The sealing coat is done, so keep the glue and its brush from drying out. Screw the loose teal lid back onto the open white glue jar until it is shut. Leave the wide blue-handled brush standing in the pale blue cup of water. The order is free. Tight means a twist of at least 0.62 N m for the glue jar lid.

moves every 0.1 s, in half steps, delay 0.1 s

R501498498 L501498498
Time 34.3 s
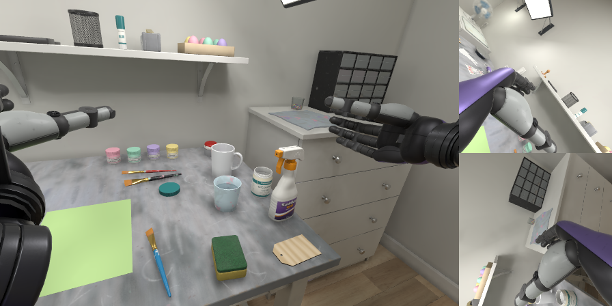C523 R578531410419490557552532579168t526482716i537682718m507683719r478684713l451681680e677612276 L415528359505490599599509496168t526518716i537318718m507317719r478316713l451319680e471609188

hold
Li501500500m501500500r500518502l500504502
Li503500500m502500500r501572489l503539511
Li504500500m503500500r503602448l510593492
Lm503500500r504584408l513604443
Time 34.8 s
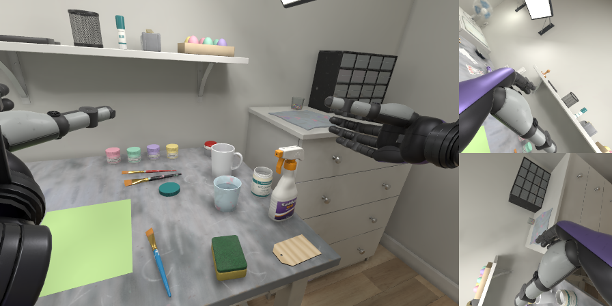C523 R578531410419491557552532579168t526482716i537682718m507683719r478684713l451681680e677612276 L415528359505490599599509496168t526518716i540318718m509317719r478394696l455370690e470609188

Lr503536421l509564421
Lr501506460l502516440
Ll500499478
Lr501500497l502500496
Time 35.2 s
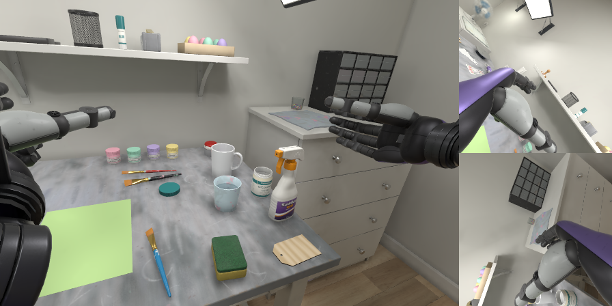C523 R578531410419491557552532579168t526482716i537682718m507683719r478684713l451681680e677612276 L415528359505490599600509496168t526519716i541318718m511317719r482430617l462433609e471609188

Ri499500500m500497500 Ll501500497
Ri496500500m500466497r500482502l500496502 Ll501499497
Ri493500499m501423474r501428488l503461511
Ri492500499m503407433r503398448l510407492 Ll500499498
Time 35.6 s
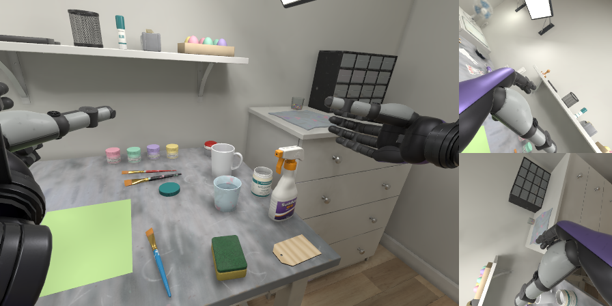C523 R578531410418491557552532579153t526482716i533682718m507641713r478653714l452668686e677612276 L415528359505490599600509496168t526519716i541318718m511317719r483430616l463433607e471609188

Ri494501499m503435426r504416408l513396443 Ll500499498
Rm503475449r503464422l509436421
Ri499500500m501494481r501494460l502484440
Rm501499490l500501478
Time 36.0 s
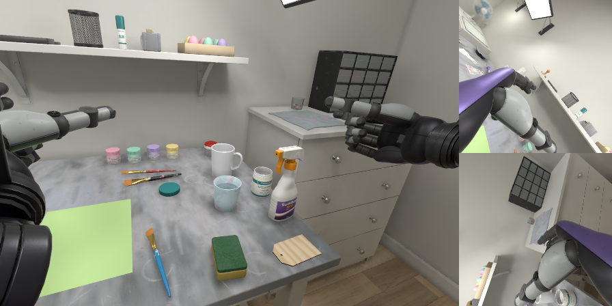C523 R578531410418491557552532579122t526481716i527683717m511576637r482570619l463566614e677612276 L415528359505490599600509496168t526519716i541318718m511317719r483430616l463432605e471609188

Rm500500493r501500497l501500496
Rl501500497
Rm500500498l501501497
Rt500506501i500486502l500502496 Lt500494502i501510501m500507500
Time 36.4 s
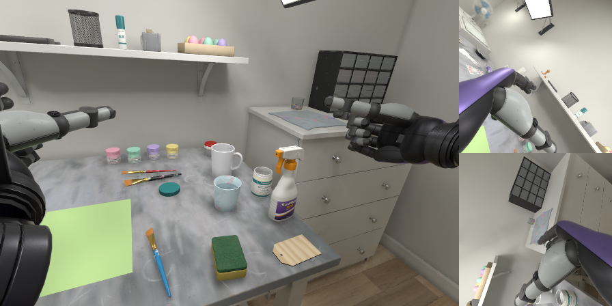C523 R578531410419491557552532579122t526481716i527683717m511576630r483570616l463567607e677612276 L415528359505490599600509496168t526519716i541318718m511317719r483430616l463432605e471609188

R499502497501500498500t500512501i500481502e515496526 L505502503496500502500t500488502i501515501m500512500
R498508499502498497500t500512501i500484501e529492532 L511506509491502504500t500489501i500513500m500512500
R497512501500494496500t500513500i500488500e533492530 L516510520485504505500t500489500i500511500m500512500
R496518502501492494500t500513500i500487500e538492531 L522514528478504505500t500491499i500512500m500512500
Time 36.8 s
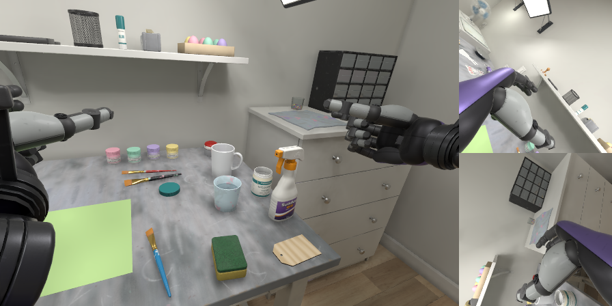C523 R577533410417492556551531580096t527496718i527661719m511576630r483570616l462568605e682611279 L417530361506496600599511494146t527505718i541335719m511332719r483430616l463432605e466608188

R496524502502490489500t500513500i500487500 L531518538472506506500t500489500i500512500m500512500
R495530504503488488500t499513500i499488500 L535524546468508510500t500489500i500512500m500512500
R495532504503488488500t500512500i500488500 L536526548465510511500t500488500i500512500m500512500e404460560
R494536506502486485500t500511500i500488500 L538528549463510510500t500489500i500511500m500512500e404456570
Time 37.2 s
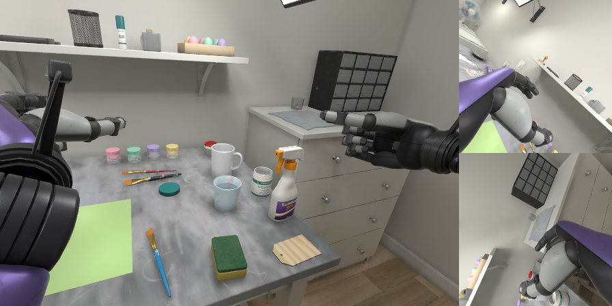C523 R575539411413498549547525585071t526513718i526644719m511576630r483570616l462568605e694609283 L424537371509518598598514488115t527491718i542352719m511348719r483430616l463432605e451603197

R494536506502486485500t500511500i500495500 L539526550463510510500t500489500i500505500m500511500
R496536507502486485500t500511500i500495500 L539526550462512512500t500490500i500503500m500505500
R494538506501486484500t500501500i500499500e555470551 L538526552462512512500t500497500m500503500
R492536505502486485500t500503500i500492500m500500498r500500498l501500498e553468554 L538526552463512510500t500497500
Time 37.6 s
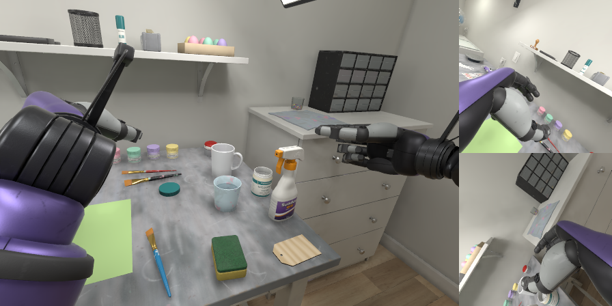C523 R573549412409507540540519590055t526525718i527636719m511576630r483570616l462568605e707604289 L432545382512544589596517479095t527479718i541358719m511357719r483430616l463432605e439596214

R494536506502486485500t500501500i500499500m500501500r499500500l501500500e549466554 L540526553463512510500t500497500i500503500m500503500r500500499l500500499
R494538506502486485500t500505500i500499500m500500501e546466555 L540528553463510510500t500499500i500501500m500501500r499500500
R492534505502486485500t500501500i500501500m500500501r500500501e542464557 L539526555463510510500t500499500
R492538505501486484500t501512499i501488499m500500497r500501497l500501497e538462557 L539528555463510510500i500499500r500500501l501500500
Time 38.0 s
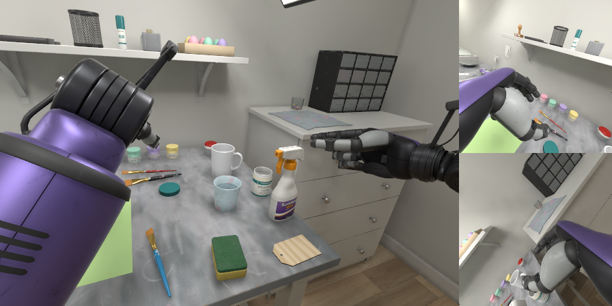C523 R571558414406516531533513594052t526527718i527634719m511576630r482570616l463568605e719597297 L441554393513567573594516469092t527477718i541360719m511359719r482430615l462432604e434587237

R492534505501486484500t500501500i499500500m499500500r500501500l500500499e535460557 L539526555463510510500
R492536505502486485500t500501500m500500501r500500501e532460558 L540528553464510508500
R494536506502486485500i499507500e528462557 L542530554466510509500
R493536507501486484500i500502500l501500501e524460560 L540530553466508509500
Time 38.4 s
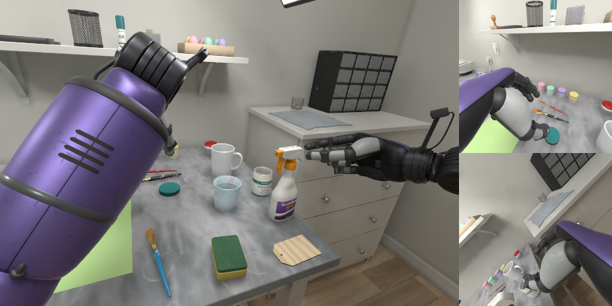C523 R568567415406526521524508597049t527530717i526634719m511576630r483570616l462568604e727589305 L449562404511586551590513459092t527477718i541359719m511359719r483430616l463432604e436576259

R492534505501486484500e519458559 L534532547466508509500
R491534504503486483500e517458560 L529536540468508510500
R490536505503486483500 L521544530469508509500
R487532509502486485500 L514550523471508508500
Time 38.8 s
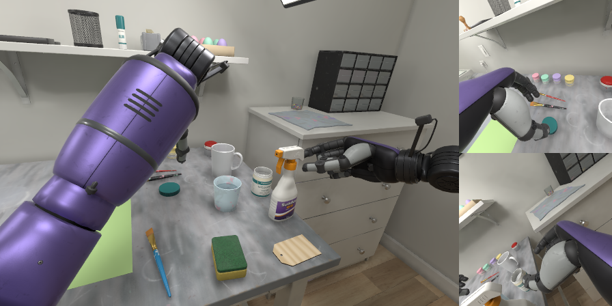C523 R566576416408537512515504599049t526530717i526634719m511576630r483570616l463568604e732581315 L455572412506597525587507451092t527477718i541359719m511359719r483430616l463432604e442565277

R485530509502486485500 L509554515473508509500
R482528510502486485500 L505558508476506508500
R481526512501488484500 L504556505482504506500
R478524512501488484500 L502552501488504504500
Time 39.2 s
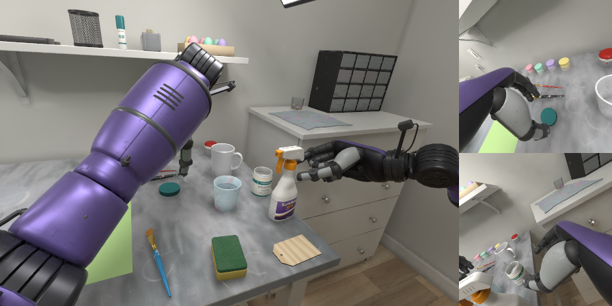C523 R562583418411546504505502600049t526530717i526634719m511576630r483570616l463568604e733574325 L456585413502600503585500447092t527477718i541359719m511359719r483430616l463432604e447560285

R476520511502488485500 L501542498495504504500e508500505
R482516510503490488500 L501532498499502502500
R486512508502492489500 L501522498
R488508504503494492500 L501512498
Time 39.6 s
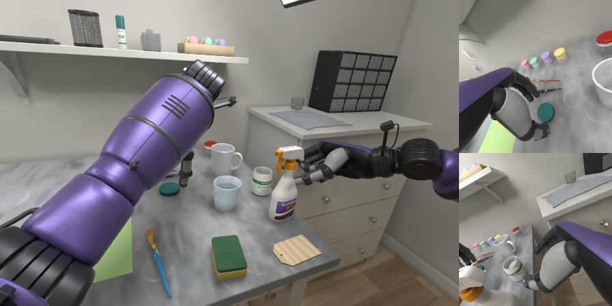C523 R558588420416554497497500600049t526530717i526634719m511576630r483570616l463568604e731569334 L456593413500600499584499445092t527477718i541359719m511359719r483430616l463432604e447561285

R492504502501498494500
R496502500
hold
R499498497500500500500
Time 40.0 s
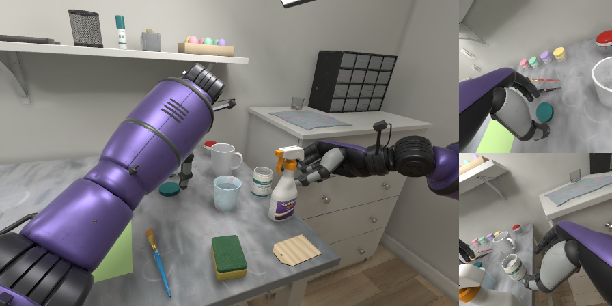C523 R556590421417556496495500600049t526530717i526634719m511576630r483570616l463568604e729568336 L456593413500600500584500445092t527477718i541359719m511359719r483430616l463432604e447561284

hold
hold
hold
hold
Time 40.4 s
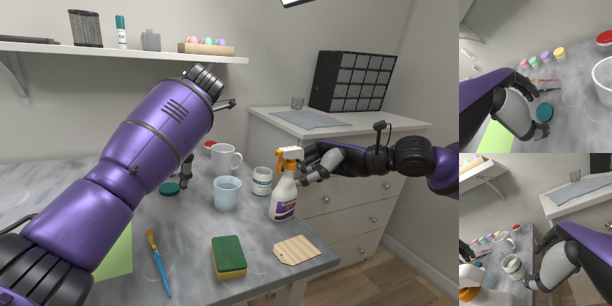C523 R556590421417556496495500600049t526530717i526634719m511576630r483570616l463568604e729568336 L456593413500600500584500445092t527477718i541359719m511359719r483430616l463432604e447561284

R500496496 L500496496
hold
hold
R499498497
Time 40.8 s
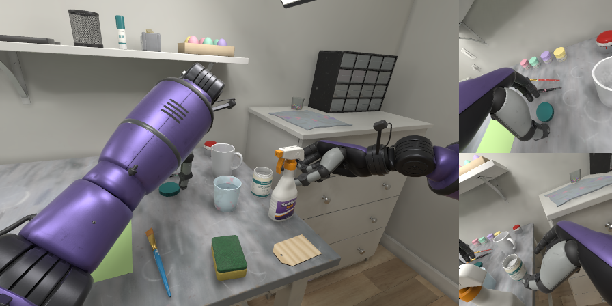C523 R556589421417556496495500600049t526530717i526634719m511576630r483570616l463568604e729568336 L456593413500600500584500445092t527477718i541359719m511359719r483430616l463432604e447561284

hold
Lt500498500i500503500m500503500
L501500498t500495500i500502500m500502500r500500499
L502506501t500499500r499500500
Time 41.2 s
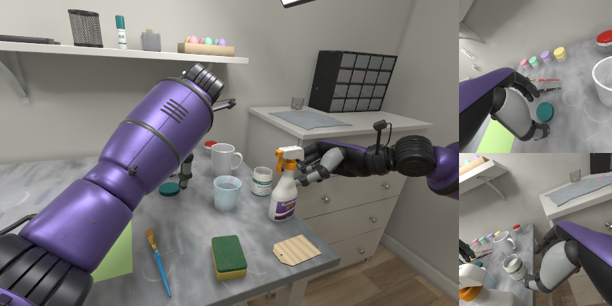C523 R556589421417556496495500600049t526530717i526634719m511576630r483570616l463568604e729568336 L456593413500600500584500445088t527475718i541361719m511361719r483430616l463432604e447562284

L501510503t500494500i500503500m500503500r500500498l500500499
L499508502t499500500i500501500m500501500r500500501l500499500
L500508500502498501500r500500501
L500508500r500500501l501500501
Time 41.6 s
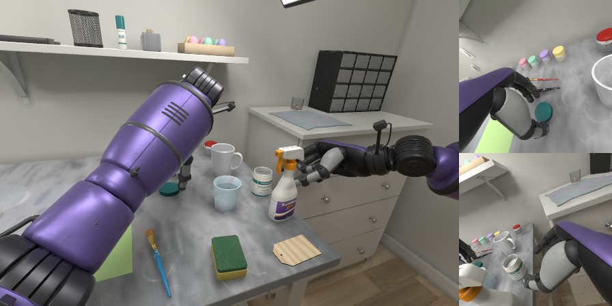C523 R556589421417556496495500600049t526530717i526634719m511576630r483570616l463568604e729568336 L455596414500600500584500446084t526473718i541362719m511362719r483430616l462431604e448562284

L502508501
L502508501t500501500
L501508498
L501510498
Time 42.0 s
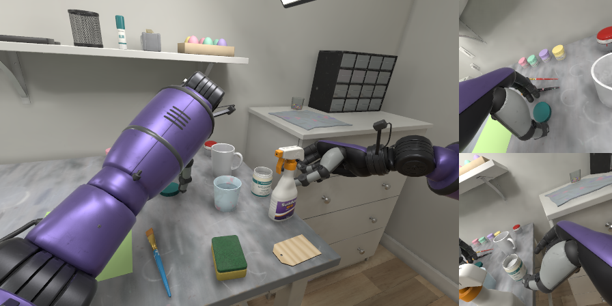C523 R556589421417556496495500600049t526530717i526634719m511576630r483570616l463568604e729568336 L456598414500600500584500446086t526474718i541362719m511362719r483430616l463432605e448563283

L498510499
L501508498
L501506498
L501508498
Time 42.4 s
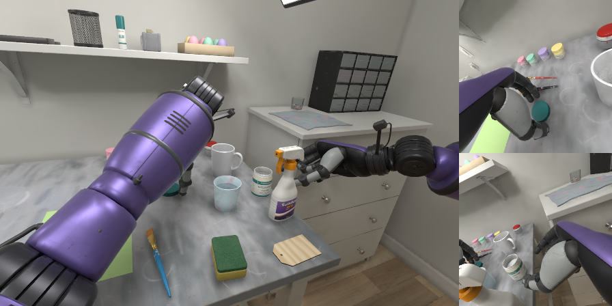C523 R556589421417556496495500600049t526530717i526634719m511576630r483570616l463568604e729568336 L456601414500600500584500446086t526474718i541362719m511362719r483430616l463432605e449564283

L499510497
L499510497
L501508498
L502498497
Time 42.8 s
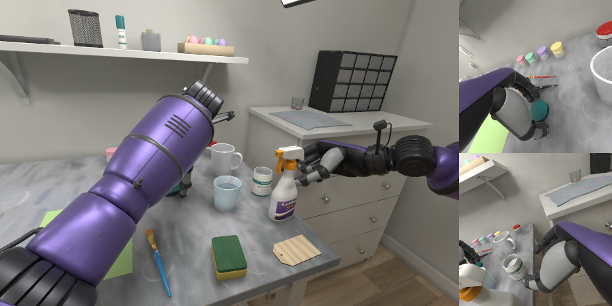C523 R556589421417556496495500600049t526530717i526634719m511576630r483570616l463568604e729568336 L455602414500600500584500446086t526475718i541362719m511362719r483430616l463432605e449565282

hold
hold
hold
hold
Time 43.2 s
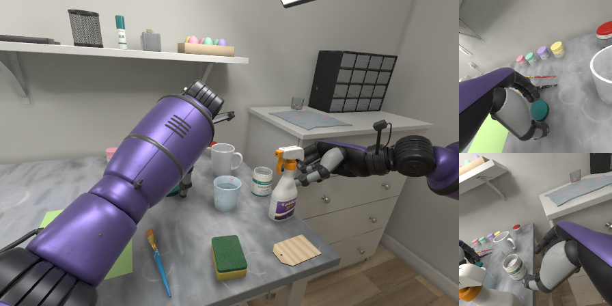C523 R556589421417556496495500600049t526530717i526634719m511576630r483570616l463568604e729568336 L456602414500600500584500446086t526474718i541362719m511362719r483430616l463432605e449565282

hold
L500498500t500495500i500505500m500505500
hold
Lt500495500i500505500m500505500
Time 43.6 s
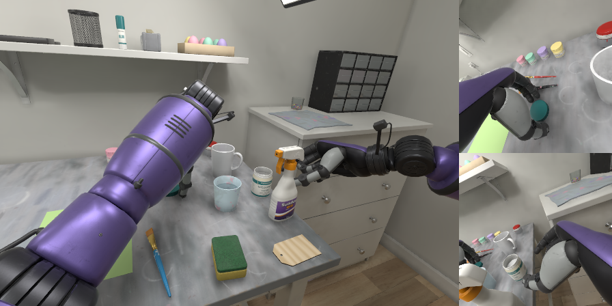C523 R556589421417556496495500600049t526530717i526634719m511576630r483570616l463568604e729568336 L455602414500600500584500446080t526472718i541366719m511366719r483430616l463432605e449565282

Lt500496500i500505500m500505500
Lt500496500i500505500m500505500
Lt500496500i500505500m500505500
Lt500495500i500505500m500505500
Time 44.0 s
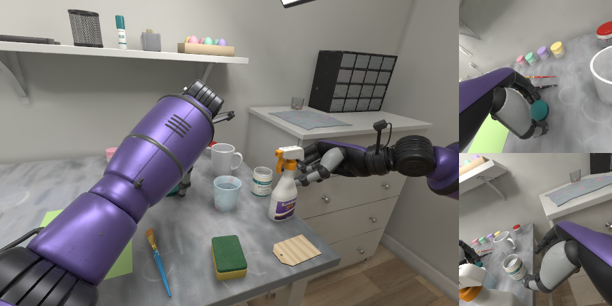C523 R556589421417556496495500600049t526530717i526634719m511576630r483570616l463568604e729568336 L456602414500600500584500446070t526468718i541372719m511372719r483430616l463432605e449565282

Lt500495500i500505500m500505500
Lt500495500i500505500m500505500
Lt500499500i500505500m500505500
Lt500498500i500501500m501500500
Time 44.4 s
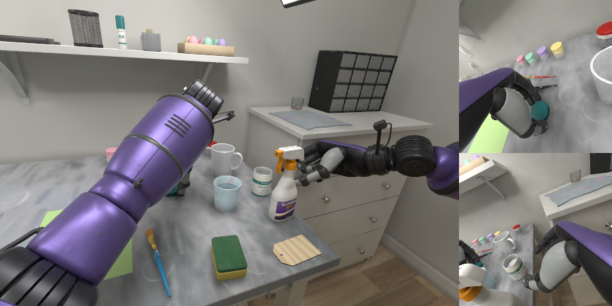C523 R556589421417556496495500600049t526530717i526634719m511576630r483570616l463568604e729568336 L455602414500600500584500446062t526466718i542377720m511377720r483430616l463432605e449565282

Lt500492499i500502499m500501499r500499497l500500498
Lt501487498i499503499m500503498r500500495l501500495
Lt501486498i499505499m500506498r500500495l501499495
L501498498i499506499r500500495l502499496
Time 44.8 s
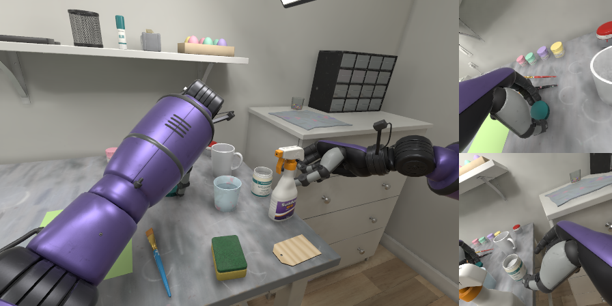C523 R556589421417556496495500600049t526530717i526634719m511576630r483570616l463568604e729568336 L455602414500600500584500446061t526464718i541377719m511377719r483430611l463431600e449565282

L501494498t501487498i499507499m500507499r500500495l501499496
R499498497 L501486498r500499495l501499496
R494500499500498500500 L501468498r500499495l500499496
R488506500500496500500 L501450498500498500500r499499495l500499496
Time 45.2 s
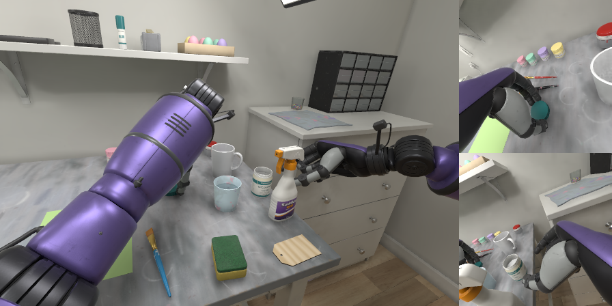C523 R556589421417556496495500600049t526530717i526634719m511576630r483570616l463568604e729568337 L456599414500600500584500446060t526463718i541377719m511377719r483429605l463430595e449564283

R481512500500494500500 L503432499500496500500m500506498r499499495l500499496
R474516500500492500500 L510420499
R468518501500492500500 L528418501497496501500r500498497l500499497e520452548
R468518501500492500500 L545424504497494501500
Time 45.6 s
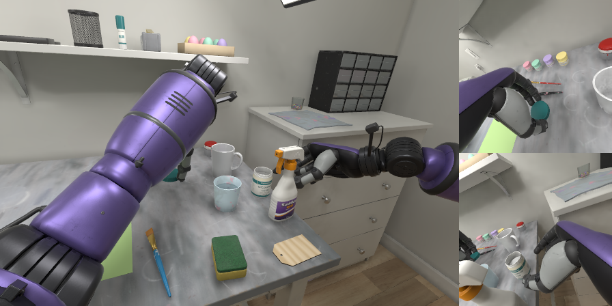C523 R550593421418556490488500599049t526530717i526634719m511576630r483570616l463568604e725567340 L458584414500600501586501449060t526464718i541377719m511377719r483428600l462428591e450558288

R471516501500492500500 L567438506497494501500r499498498l500498498
R472512499501494498500 L583452507497496501500r499498498
R473508497503494499500 L598466509496496502500
R477504495503494499500 L602472510497496501500e548450551
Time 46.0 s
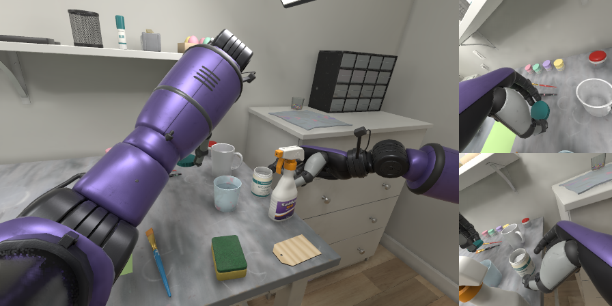C523 R543596421418556485481500598049t526530717i526634719m511576630r483570616l463568604e720567344 L474573416500600501588500453060t526464718i541377719m511377719r482426598l461426589e461552298

R484502495500496500500 L583482507e489416545
R489500495500496500500 L553488502500498500500e472418534
R489498495 L535490501498498496500e487438525
R492500495500498500500 L539490501e501452522
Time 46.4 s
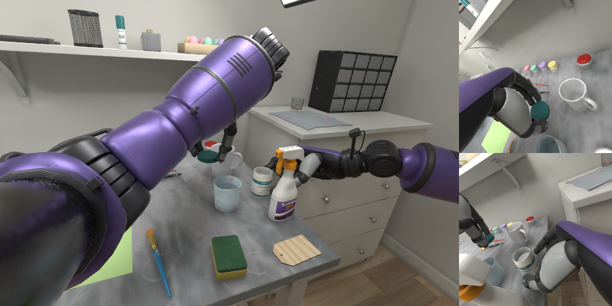C523 R539597420419556482478500598049t526530717i526634719m511576630r483570616l463568604e718566347 L488571418497600501589503456060t526464718i541377719m511377719r482426598l461426589e458538305

R490502496500496500500 L550490503497500493500e511452524
R484502495500494500500 L572492505499498494500e529444532
R480500494500494500500 L595494507499496497500e548436540
R484502495501496498500 L605496509499496497500e561432543
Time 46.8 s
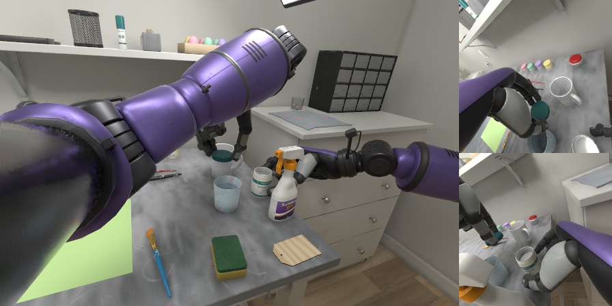C523 R536598419420556478473500596049t526530717i526634719m511576630r483570616l463568604e716564350 L503571419499600500591501458060t526464718i541377719m511377719r482426598l461426589e463526311

R492500497 L601496509499496497500e563430539
R498498496 L584498505499498497500e555436532
R500498496500500500500 L566500504499500497500e545446523
L547500501500500496500e531464515
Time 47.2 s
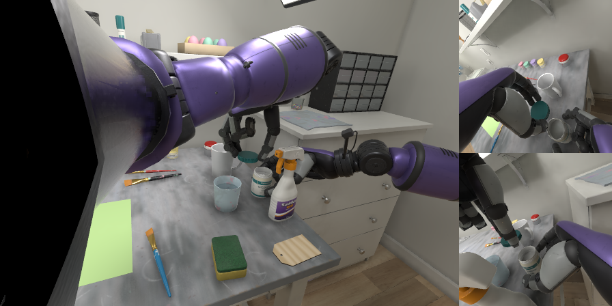C523 R535598419420556477473500596049t526530717i526634719m511576630r483570616l463568604e715564351 L522571421498600500592502461060t526464718i541377719m511377719r482426598l461426589e475512318

L526498500e521482508
L510498499e510494504
Le504502500
hold
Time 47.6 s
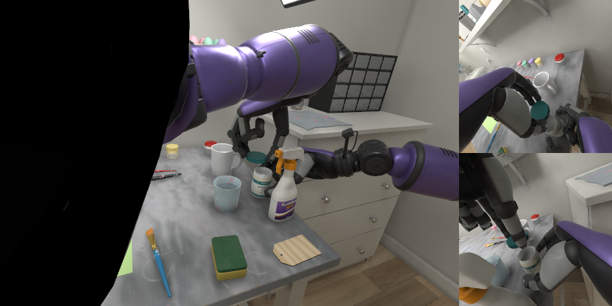C523 R535598419420556477473500596049t526530717i526634719m511576630r483570616l463568604e715564351 L526572422499600500592501461060t526464718i541377719m511377719r482426598l461426589e476509319

hold
L504500493499500497500
R499498497 L510504492e511492505
R498498496 L516508489e512478507
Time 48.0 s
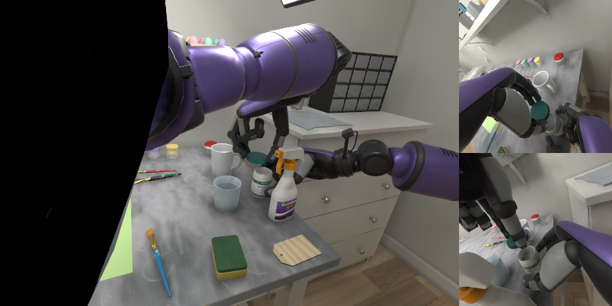C523 R535598419420556477473500596049t526530717i526634719m511576630r483570616l463568604e715564351 L527572421501600500592499461060t526464718i541377719m511377719r482426598l461426589e476509319

L523510486e515478507
L524512484e517482506
L520516487e517482506
L513516491e516488505
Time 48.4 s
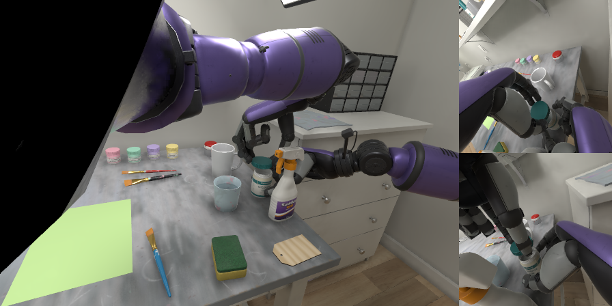C523 R534598419420556477473500596049t526530717i526634719m511576630r483570616l463568604e715564351 L531576419500600501592500461060t526464718i541377719m511377719r482426598l461426589e476504319

L506512494e513488506
L502506497e511490505
L502502497e511494502
R499498497 Le511498502
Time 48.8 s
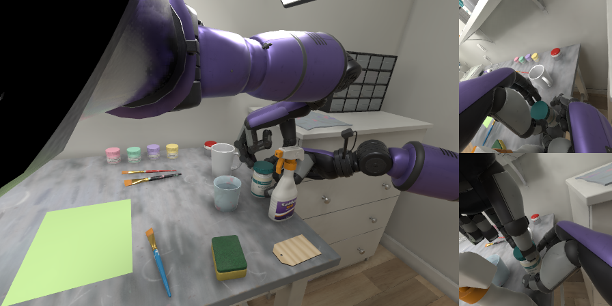C523 R534598419420556477473500596049t526530717i526634719m511576630r483570616l463568604e715564351 L532578418500600500592500461060t526464718i541377719m511377719r482426598l461426589e476500320

hold
hold
hold
Rt500502500
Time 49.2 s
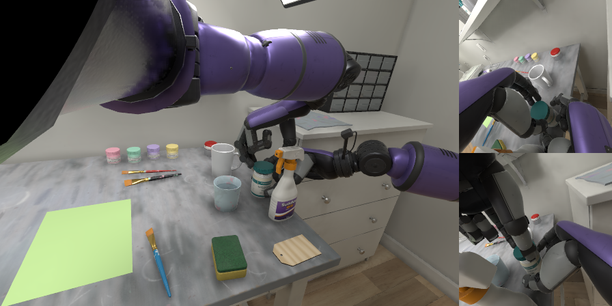C523 R534598419420556477473500596049t526530717i526634719m511576630r483570616l463568604e715564351 L532578418501600500592499461060t526464718i541377719m511377719r482426598l461426589e476500320

Rt500505500i500496500m500500499r500500498l500500499 L502504497
Rt500501500i500498500m499500500r500500499l501500500 L501510498
Rt500504500i500496500m500500499r500500499l500500499 L501512498
Rt500499500i500501500m500500501r500500501l500500501 L501508498
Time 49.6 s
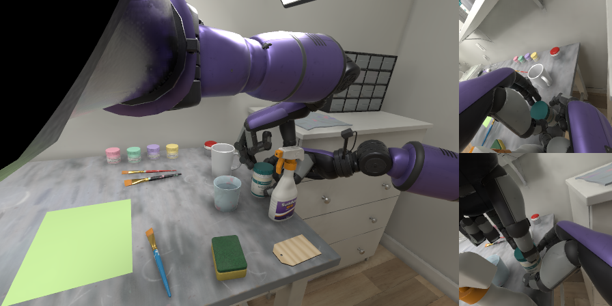C523 R534598419420556477473500596045t526533717i526631719m510576629r483570615l463568604e715564351 L532580418501600500592499461060t526464718i541377719m511377719r482426598l461426589e477501320

Rt500499500 L502508497
Ri500501500m500500501 L500508496
Rl501500500 L500510496
L499506497
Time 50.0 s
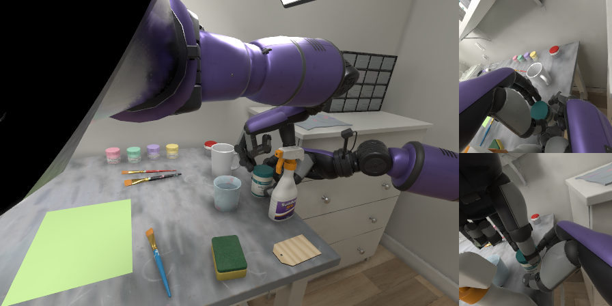C523 R534598419420556477473500596046t526532717i526632719m511576630r483570616l462568605e715564351 L532583418501600500592499461060t526464718i541377719m511377719r482426598l461426589e477503320

hold
hold
Rt500506500i500496500 Lt501483497i499508498m500507498r500499500l501501501
Rt500507500i500495500 Lt502472494i499513497m500512496r500499501
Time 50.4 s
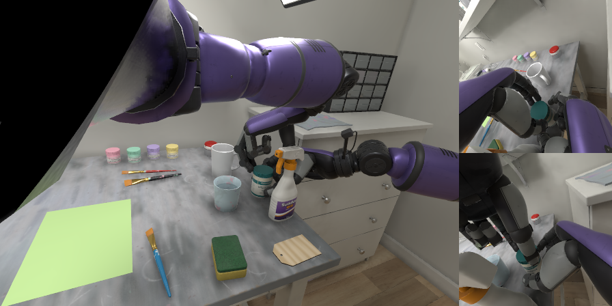C523 R534598419420556477473500596044t526533717i527631719m511576630r483570616l463568604e715564351 L532583418501600500592500461060t526464718i541378719m511378719r482426598l461426589e477503320

Ri500495500 Lt503465492i498516496m499515495
Rt500505500i500495500 Li498516496m499516495r500499500
Rt500499500i500495500 Lt503465492i498517496r499499499
Rt500499500i499500500 L501502498500502500500m500516495l500500499
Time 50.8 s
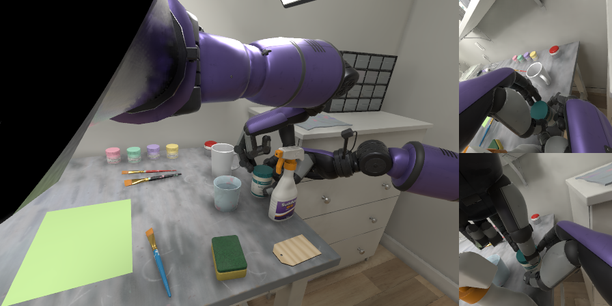C523 R534598419420556477473500596037t526538718i527626720m511576630r483570616l463568604e715564351 L532583418501600500592499461058t526463718i542378719m510378719r482425599l462427590e477503320

Rt501513498i501489498m500500497r500500497l500501498 L502504497499518502500
Rt502527495i503477495m500499494r500500495l501501495 L502504497499538502500e461500490
Rt503536491i504467491r500500495 L501504498500560500500
Rm500500494r500500495l501501496 L499504497501576498500e401492473
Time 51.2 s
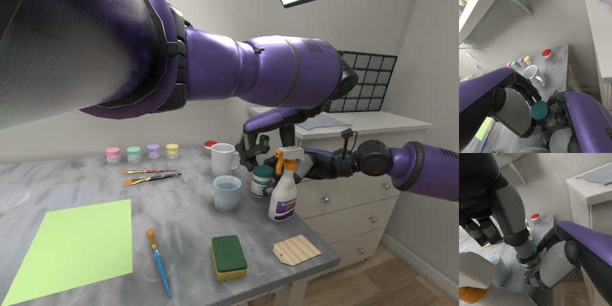C523 R535598419420556477473500596033t527541717i527625719m511575625r483570611l463569600e715564350 L533583419499600500578501437058t527463718i542378719m510378719r482425598l461427589e467501318

Rt502535491i504466491m500500494r500501495l501501496 L500506496499588497500
Rm500500494r500501495l501501496 L500504496499594494500
Rm500500495r500501495l501501496 L499504494499588494500e398508452
Rm500500495r499501495l500501496 L499504494501576494500
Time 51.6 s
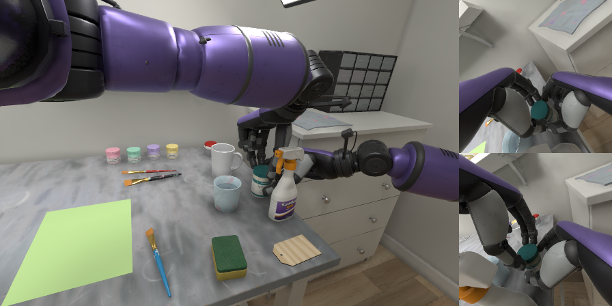C523 R534598419420556477473500596033t526541717i527625719m511576617r483571605l463571595e715564350 L532583419497600499521499402058t527462718i542378719m510378719r482425598l461427589e445497309

Rm500500495r499501495l500501496 L500506493501568494500e435504464
Rm500501495r499501496l500501496 L500506493500560493500
Rt503535491m500502497r500502497l500501497 L499506494500554493500e468514480
L499506494500550493500
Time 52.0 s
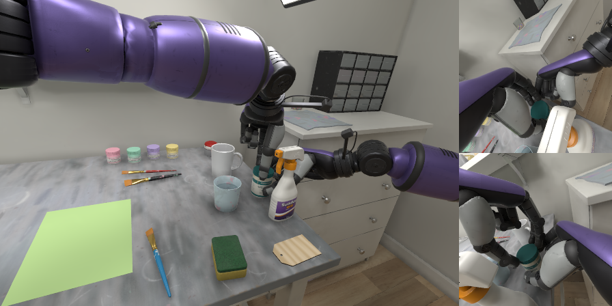C523 R534598418420556477473500596033t526541717i527625719m511577611r483572600l462572590e715564350 L533583418497600499472498404058t527462718i542378719m510378719r482425598l461427589e434494304

Rm500502498r500502498l500501499 L500506493501548494500
Rr499502498 L500506493500546496500
L499506494500546496500
L500506496500546496500
